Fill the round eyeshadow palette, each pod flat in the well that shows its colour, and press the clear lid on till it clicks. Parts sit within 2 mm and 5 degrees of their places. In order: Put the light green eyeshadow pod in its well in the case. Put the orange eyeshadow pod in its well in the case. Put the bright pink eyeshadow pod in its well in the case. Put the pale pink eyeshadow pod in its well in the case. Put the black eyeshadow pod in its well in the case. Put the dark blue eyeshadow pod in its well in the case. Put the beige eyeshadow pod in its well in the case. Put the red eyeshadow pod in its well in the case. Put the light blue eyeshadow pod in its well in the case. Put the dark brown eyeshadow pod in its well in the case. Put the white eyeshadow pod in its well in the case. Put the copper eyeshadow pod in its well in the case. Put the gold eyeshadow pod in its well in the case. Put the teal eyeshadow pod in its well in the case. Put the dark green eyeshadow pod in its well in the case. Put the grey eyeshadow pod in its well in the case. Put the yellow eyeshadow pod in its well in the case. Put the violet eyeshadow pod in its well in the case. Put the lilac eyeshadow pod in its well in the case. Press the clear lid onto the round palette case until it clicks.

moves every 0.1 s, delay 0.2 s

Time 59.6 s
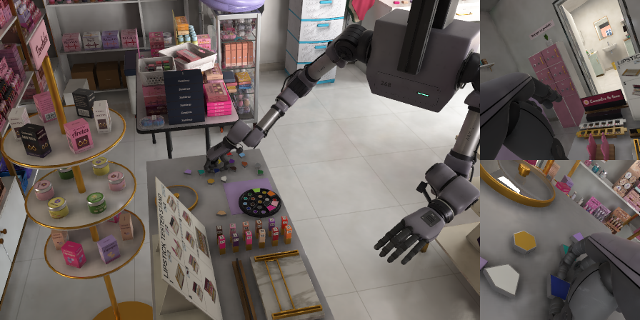C535 R472775614500600500401500487012t516526608i522564609m505543574r489540565l473538559e560687651 L594696433447584487563549560096t515512623i526395624m505394625r484394622l460398603e668709515

R503477494500499500500t500506499m500500497r500500497
R510475480500496500500m500500497l500500498
R519481464500494500500m500500497r500500497l500500498
R527490451500491500500m500500497r500501497l500500498
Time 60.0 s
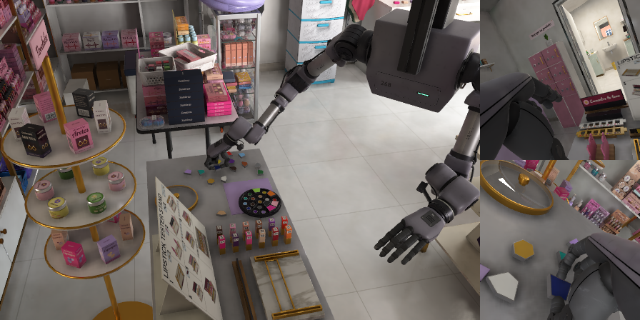C535 R474767610500600500401500484010t515528608i522563609m505543569r489540561l473538556e559682656 L593696433447584487563549560096t515512623i526395624m505394625r484394622l460398603e668709515

R530497446500490500500m500500497l500500498
R530500444500489499500m500500497r500501497l500501498
R530500442499489499500
R529500443499489500500m500501498r500501498l500501498
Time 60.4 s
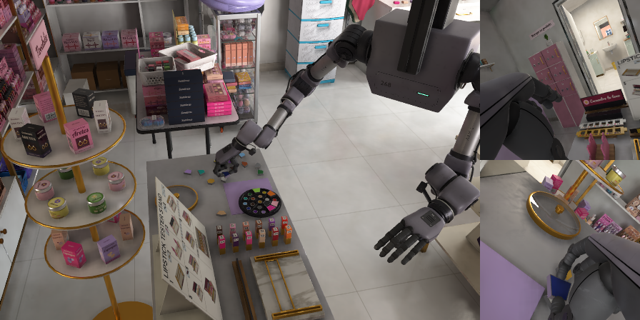C535 R487764588500600501404500471010t515528608i522563609m505543566r488541558l473538554e567691649 L594696433447584487563549560096t515512623i526395624m505394625r484394622l460398603e668709515

R530500445500489500500
R529501446500490500500
R527503449500491500500m500501499r500501499l500501499
R520506463500493499500
